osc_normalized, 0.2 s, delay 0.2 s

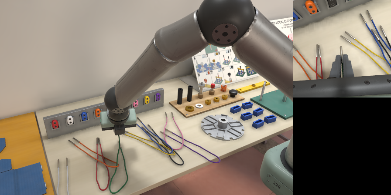R 422 -450 64, -14 -48 -86, -96 28 0, 4. Camera 663 232 606, -40 -77 -49, -89 46 0

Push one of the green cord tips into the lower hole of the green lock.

[-0.195, -0.169, -0.006, 0.000, -0.001, 0.161, 1.00]
